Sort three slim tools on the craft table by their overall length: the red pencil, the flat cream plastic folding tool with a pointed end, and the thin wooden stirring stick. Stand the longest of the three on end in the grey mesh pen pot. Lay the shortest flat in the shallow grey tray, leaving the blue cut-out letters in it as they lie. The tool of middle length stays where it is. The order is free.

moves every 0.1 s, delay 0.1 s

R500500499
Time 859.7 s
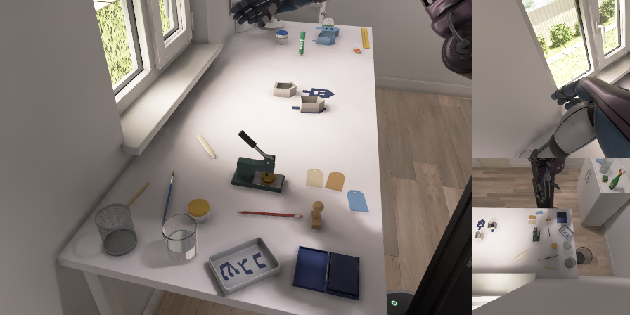C537 R502554430425551457454506588080t513490603i518589604m503590605r489590602l476588586e587524480

Rm500499500
Ri498500500m500484499r500491501l500498501
Ri496500500m500463488r500464495l502480506
Ri496500500m501452468r502446473l505455497
Ri497500500m502463463r502455456l506448474
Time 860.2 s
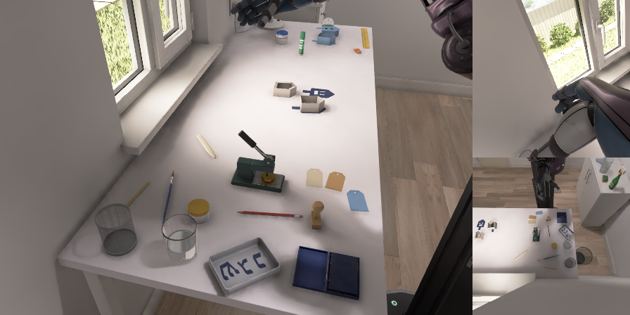C537 R502554430425551457454506588069t513490603i514589604m504553594r489555597l478567591e587524480

Rm502483472l504466460
Rr501496480
Rm500499494l500499487
Rm500500496r500501496l500500496
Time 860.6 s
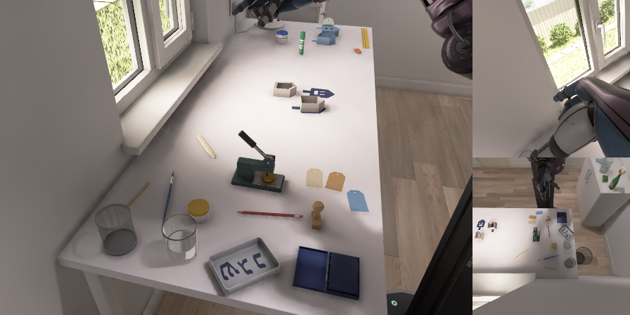C537 R502554430425551457454506588060t513489603i513589604m505536565r492533559l482533552e587524480

R500500499499501500500l500500498
R498503502495503499500r500500498
R495509509487507497500r500500499e498508505
R492516516478513495500e497513508
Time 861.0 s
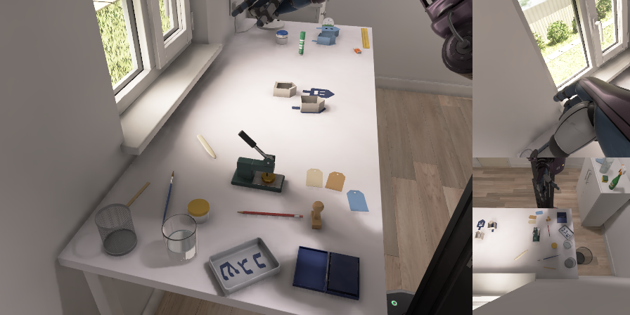C537 R501556432424548456458515590060t513489603i513589604m505537563r492533556l482533551e586526481

R489523521470518493500e495518509
R487532525462524491500e493524511
R486541527457530489500e491528512
R487551526453535487500
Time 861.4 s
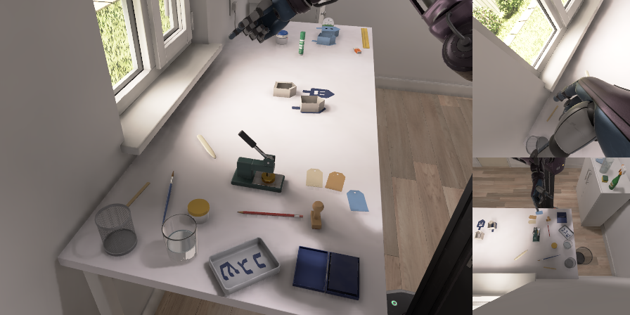C537 R496569443415536462493564576060t513489603i513589604m505537563r492534556l482533551e583536486

R490559523451540484500
R493567518450545481500e483537506
R497571509452548479500e482539504
R501573500455551477500e480538500
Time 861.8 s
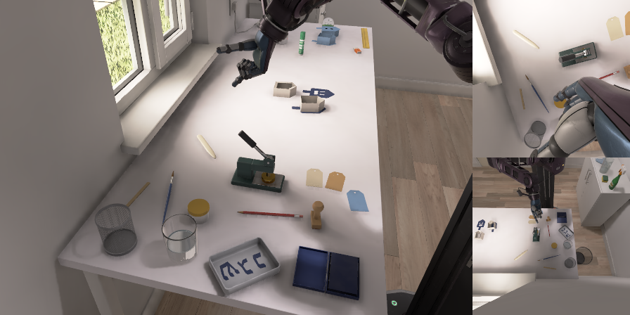C537 R492597452409541493541591502060t513489603i513589604m505537563r492534556l482533551e576551488

R505570492460551474500e477536495
R508568484464551472500e476534492
R509561479469549471500e476530489
R510552476475546472500
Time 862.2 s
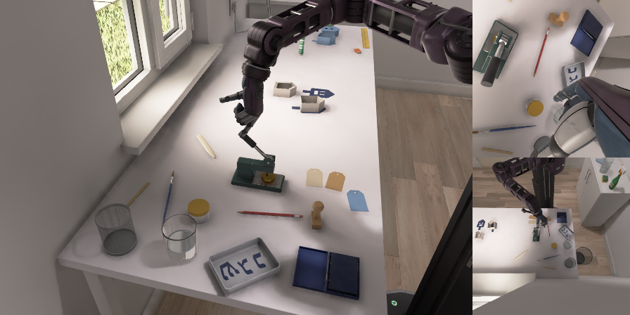C537 R496626448439577520542553426060t513489603i513589604m505537563r492534556l482533551e567565485

R510544474480542472500
R508534475485536475500e481520486
R507528477489531478500e483514487
R505520480493526483500e486509488
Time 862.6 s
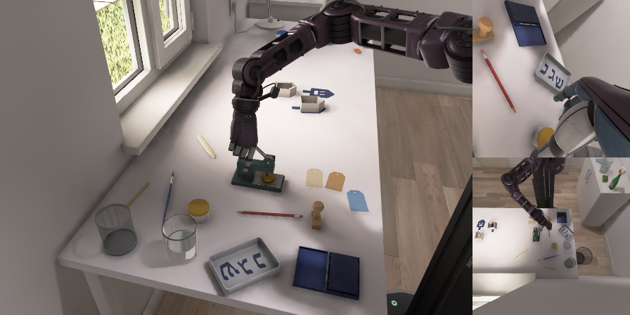C537 R500643438485597521507522403060t513489603i513589604m505537563r492534556l482533551e558574479

R503513485495519487500
R503508490497512492500
R502504495499506496500
hold
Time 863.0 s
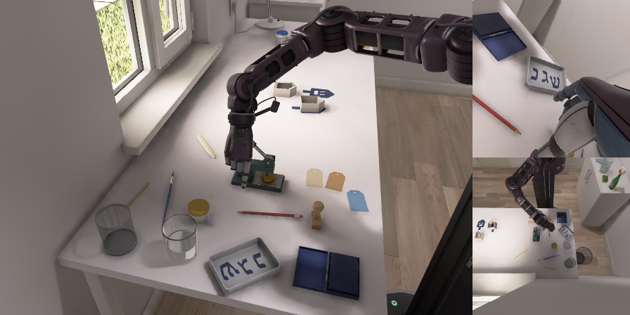C537 R502648433502598517489518402060t513489603i513589604m505537563r492534556l482533551e555576476

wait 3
R501499499
hold
R501499499
hold
R501499499
hold
R501501499t500508501i500492501
R501505499t500511497i500489497
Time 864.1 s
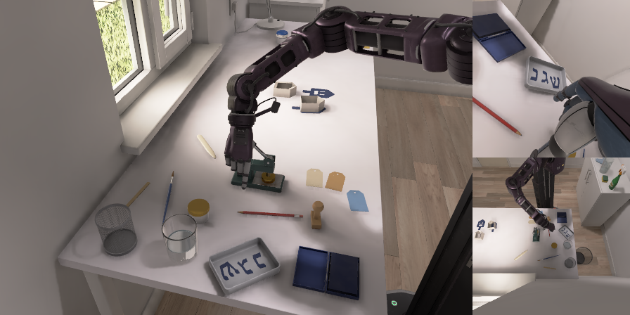C537 R502647433502598517489518402060t513489603i513589604m505537563r492534556l482533551e556576476

R501511499t500512495i500487493
R501518498t500512488i500488486
R502524498t500511489i500490490
R502529498t500512492i500490494
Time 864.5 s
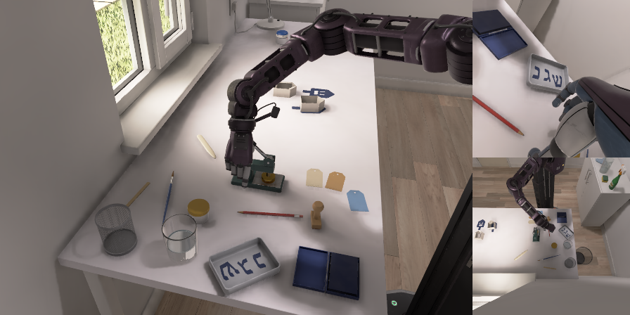C537 R502652433502598517489518402038t513504599i513573598m505537563r492534556l482533551e555578475

R502533498t501511496i501490499
R502533498t501509499i501495500
R502532499t501504500i501495500
R501528499t500501500i500497500
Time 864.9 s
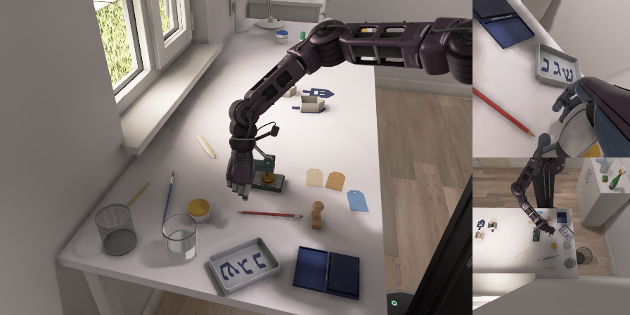C537 R503667432502598517489518402018t514518591i514561592m505537563r492534556l482533551e552585470

R501522499
R501515498t500501500
R501508499t500500499i500497499
Rt500506498i501493497m500500498r500500498l500500498
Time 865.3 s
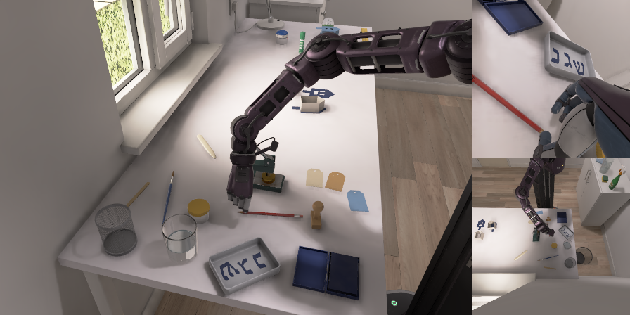C537 R503675432502598517489518402016t514519591i514558592m505537563r492534556l482533551e551589468

Rt500501499i500498499m500500499r500500499l500500499
R501499499t501501500i500502500m500500501
Rt500499501i499504502m500500501r500500501
R501502499499500500500
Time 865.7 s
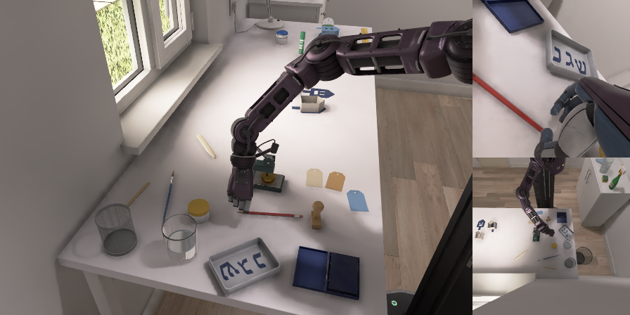C537 R503676432502598517489518402012t514521590i515556591m505536562r492533555l482533549e551590467

R500507500497500500500
R500512500496500501500
R500515500497500501500
R501516499
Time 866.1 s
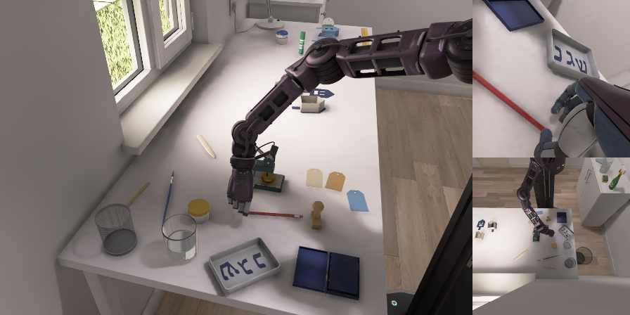C537 R503679432502599514489514402013t514521591i514558592m505537562r492533556l482533550e551592466

R501513499499500500500
R501509499
R500506500
R501504500
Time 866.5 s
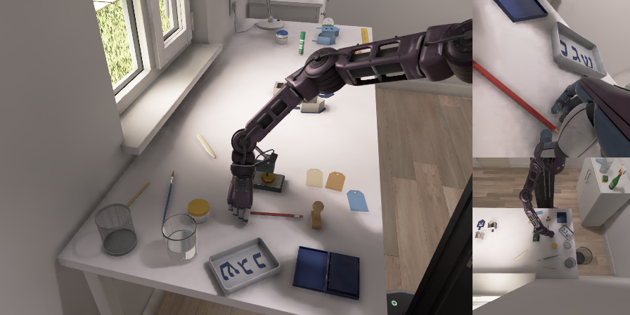C537 R502685432501599511489511401013t514521591i514557591m505537562r492533556l482533550e551597463

R501504501
Ri499502501
hold
Ri499503502
Rt501505500i500497502
hold
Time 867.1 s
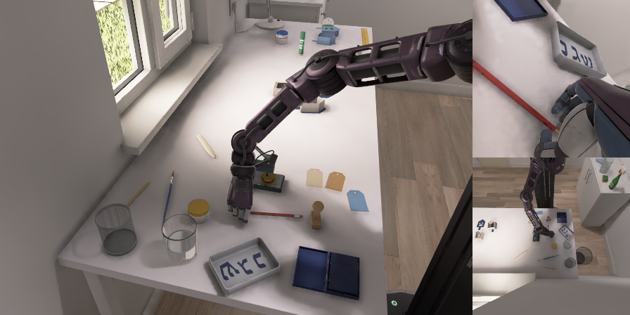C537 R502685431501599511489511401013t514521591i515557590m505537562r492533556l482533550e551598463

hold
Rt500503500i500497501
Ri500497501
Rt499499500i500497501
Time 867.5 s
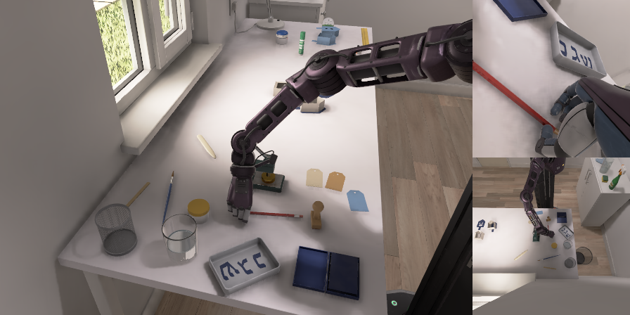C537 R502685431501599511489511401007t515526591i515554590m505536562r492533556l482533550e551598463

Rt500496500i500497502
R502503501i500497502
Ri500497502
Rt500499500i500497502
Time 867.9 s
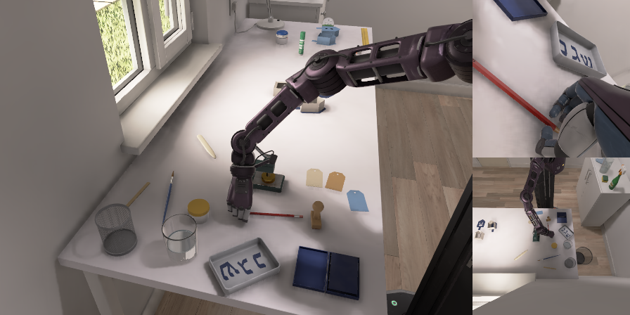C537 R502685431501599511489511401007t514523591i515549590m505536562r492533556l482533550e551598463

Ri500497502
Ri500497502
Ri500497501
Rt500501500i500500501
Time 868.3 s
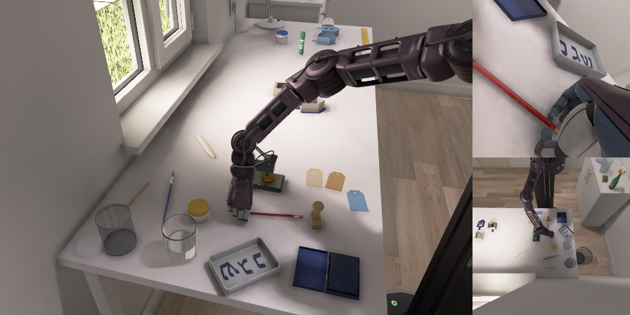C537 R502685431501599511489511401005t515523591i516545591m505536562r492533556l482533550e551598463

Rt500504499i500499500m500500499r500500499
Rt500507498i500498499m500500497r500500498l501501498
Rt501508497i501495498r500500497
Ri501496499m500500497
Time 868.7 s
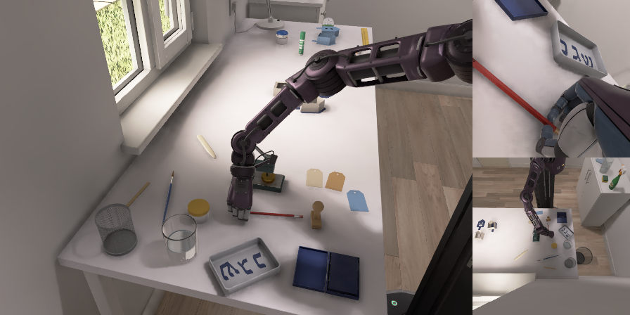C537 R502685431501599511489511401001t515526590i516543589m505537560r492533554l482533549e551598463

Rt501506498i501495499m500500497r500500498l500500498
Rt501507498i501494498r500500498
Rm500500497r500500498l500500498
Rt500507497i500494497r500500498
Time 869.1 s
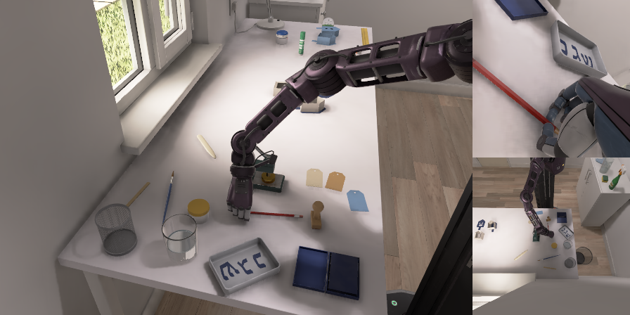C537 R502685431501599511489511401000t515527590i518542590m505537557r492533552l482533546e551598463

R502502500501499500500t500505498i499496498m500500497r500500498l500501498
hold
hold
R500501500t501506498i501495498m500501500r500501499
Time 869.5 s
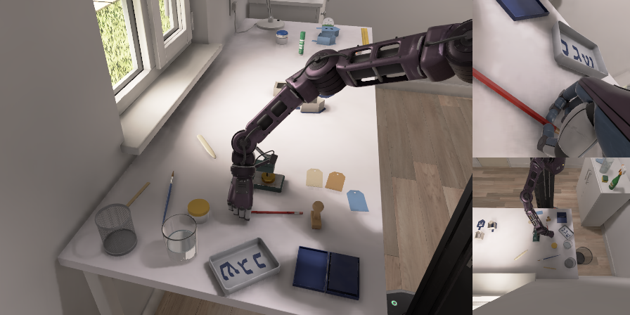C537 R503685432501599512490512401000t514527590i516542590m506537554r492533550l482534544e551597463

R500499500
R501496500t501508497i501494496
R501492500
R501489499t502509497i500492495m500500499r500501499l500500499
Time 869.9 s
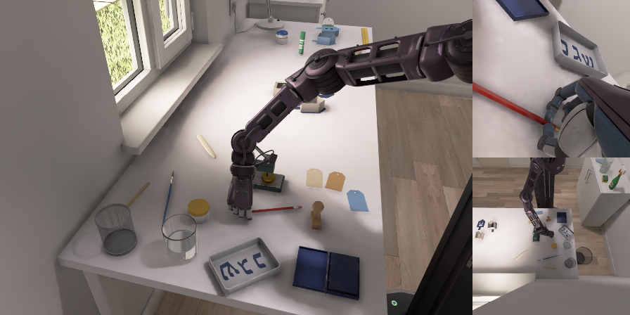C537 R503684432501599512490512401000t514528590i517542591m505537554r492534549l482534544e551596464

R501486499
R501480500
R501474500
R501475499i502491493r499501499l500501499
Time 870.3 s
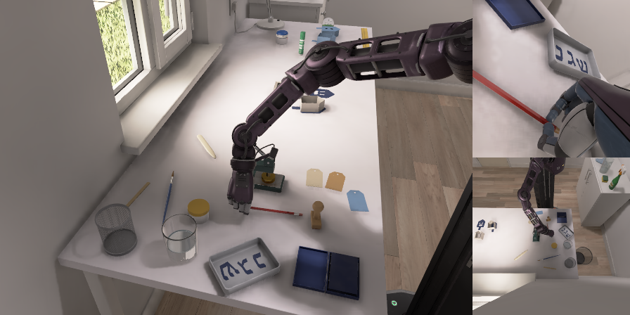C537 R502677432501599512490512401000t515528590i516542592m506537553r492535548l482534543e552590468

R501481499
R501490499
hold
hold
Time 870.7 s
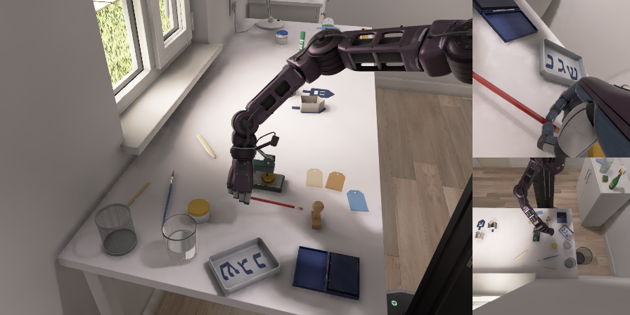C537 R503671432501599512490512401000t515528590i516542592m506537553r491536547l481535542e552587470

R499493499500500502500
R498486499500499504500
R496474498500498507500
R493464497500497511500
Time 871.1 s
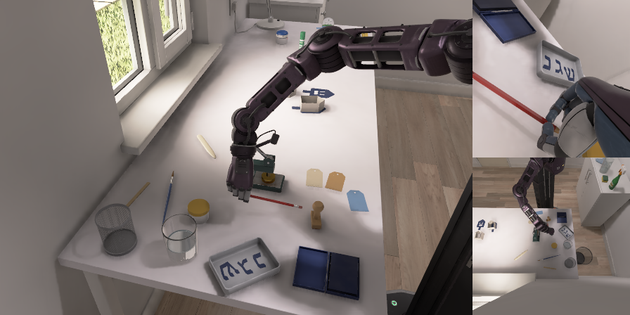C537 R502667432497599512490512401000t515528590i516542592m506537553r491536547l481535542e554584473

R490454496500497514500t501507497i502491492m500500499
R489449495500496516500
R487446494499496516500
R485448494499496516500
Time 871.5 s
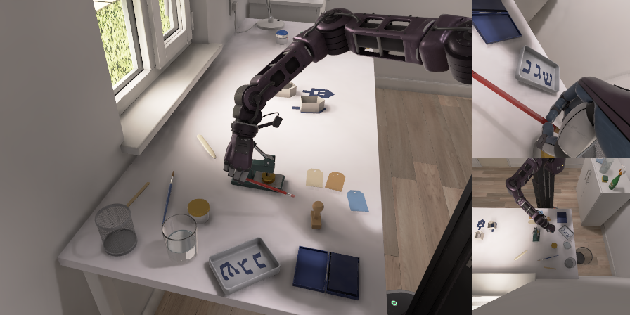C537 R497650430479597512492510401000t515528590i516542592m506537553r491536547l481535542e557576478

R481448493500496517500
R479449492500497517500
R477452492500497517500
R475454490500496517500
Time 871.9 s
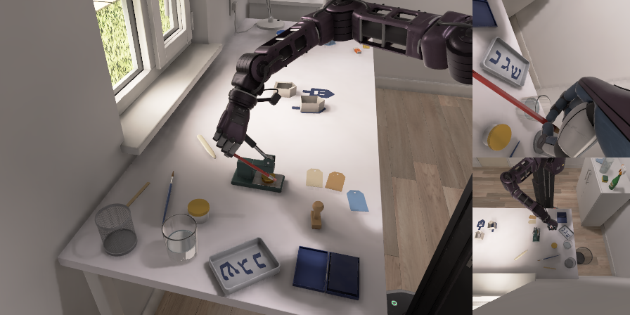C537 R488628428455589510496509400000t515528590i516542591m506537552r491536547l481535542e561571481

R472455488500496517500
R470457487500497517500
R467460486500497517500
R465463485500497517500t500507498i502490492e483501485
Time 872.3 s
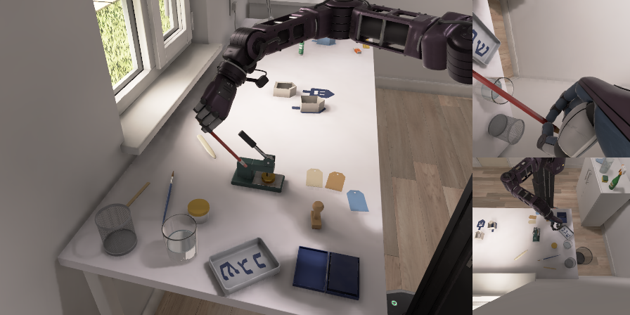C537 R474606423432573506499508400000t515528590i516542591m506537552r491536547l481535542e557571478

R463465483501497518500e481502482
R462467482501497519500e479501479
R462471481501497519500e480504477
R462474481501497519500
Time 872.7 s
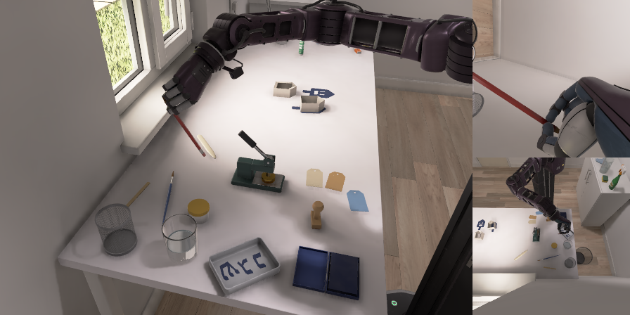C537 R457591416415553503502509400000t515528591i516542591m506537552r491536547l481535542e548572469

R463479481501497519500
R465483481501498520500
R469487482502498520500
R473490484502497520500
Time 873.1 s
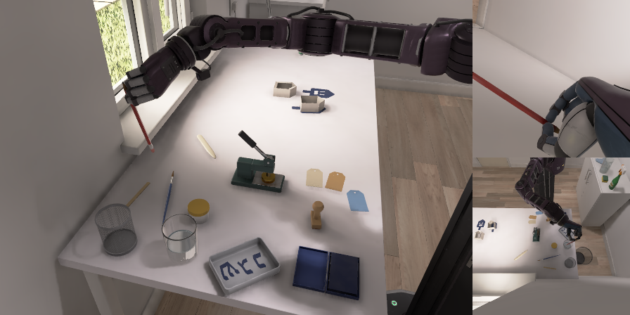C537 R442583409405532500504511401000t515528591i516542591m506537552r491536547l481535542e541574459

R478493487502498518500
R483496490502499515500
R489498493501499511500
R495499495501499507500
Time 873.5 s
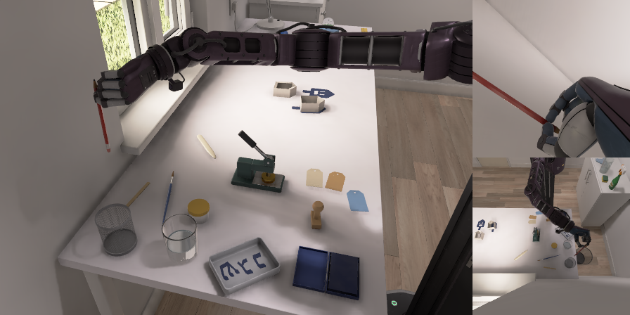C537 R431578403400505497504515401000t515528591i516542591m506537552r491536547l481535542e536580447

R499499498501500504500
R501499499
hold
hold
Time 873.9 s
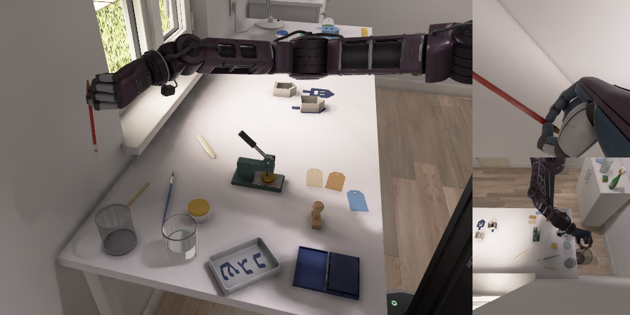C537 R430578402400500496504516401000t515528591i516542591m506537552r491536547l481535542e536581445

hold
hold
R503498500
hold
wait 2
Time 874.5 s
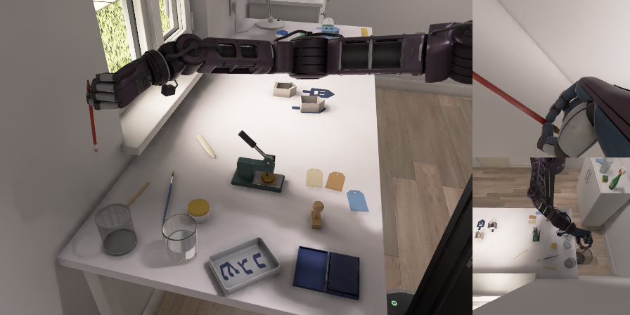C537 R430578402400500496504516401000t515528591i516542591m506537552r491536547l481535542e536581446

R502500499
R502505499e501507500
R502511499e500513501
R502517499e500519501
R502521500e500523500
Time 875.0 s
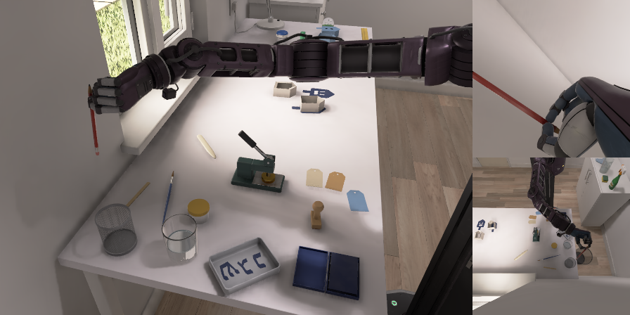C537 R430582402400500496504516401000t515528591i516542591m506537552r491536547l481535542e536586446

R502527500e501526499
R502525499e501524499
R502519499e500520500
R502517499e500519500
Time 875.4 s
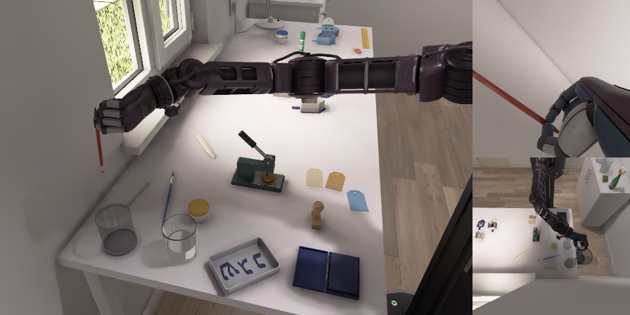C537 R430592402400500496504516401000t515528591i517542591m506537552r491536547l481535542e536593446

R502517500e500519500
R502518500e500519500
R501517500e500518500
R501518500e500519500
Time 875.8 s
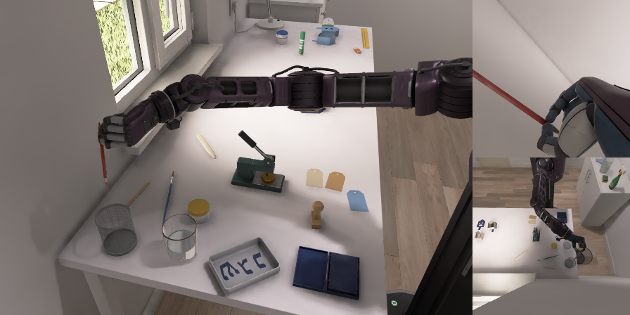C537 R430601402400500496504516401000t515528591i517541591m506537552r491536547l481535542e536603446

R502518499e500520500
R502518499e500521500
R502519500e500521500
R502519500e500521500
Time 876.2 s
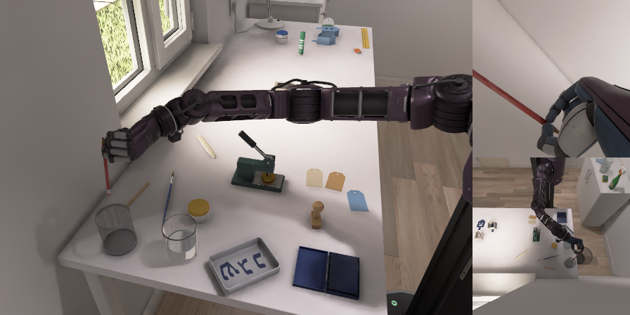C537 R430609402400500496504516401000t515528591i517541591m506537552r491536547l481535542e536612446

R502518499e500520500
R502517499e500519500
R501512499e499516500
R501506500
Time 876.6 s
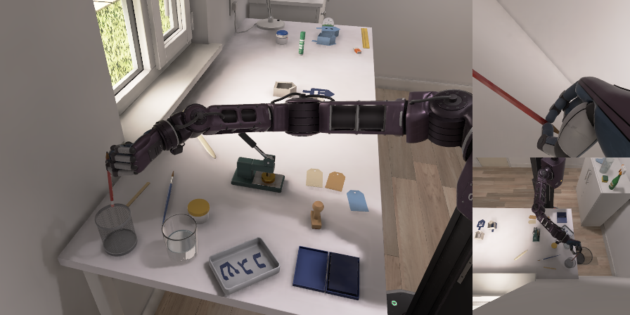C537 R430617402400500496504516401000t515528591i517541591m506537552r491536547l481535542e536620446

hold
hold
hold
hold
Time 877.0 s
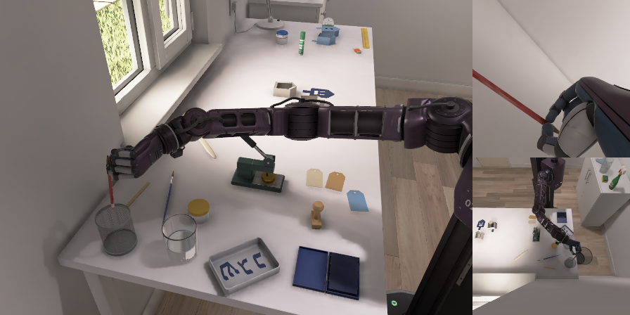C537 R430618402400500497504516401000t515528591i517541591m506537552r491536547l481535542e536620446

R502503498499499502500
R502508498499499503500
R501519499499500503500
R500528500500500503500
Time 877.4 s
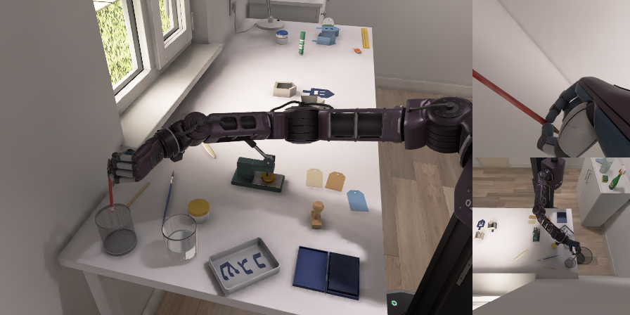C537 R430622402400497496504515401000t515528591i517541591m506537552r491536547l481535542e536624445

R499535501
R498536502500500501500
R499536501
R499533501
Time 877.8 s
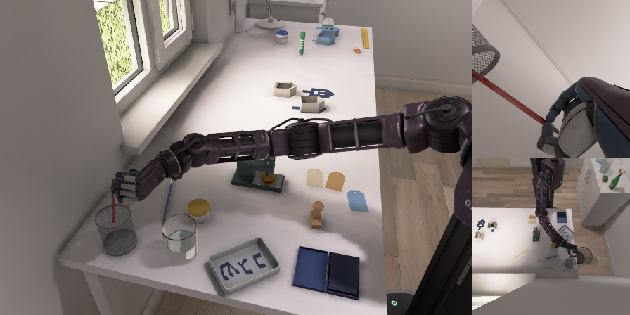C537 R429637402400496495504515401000t515528591i517541591m506537552r491536547l481535542e537633439

R499525501
R500518500
R501510500
R501505500
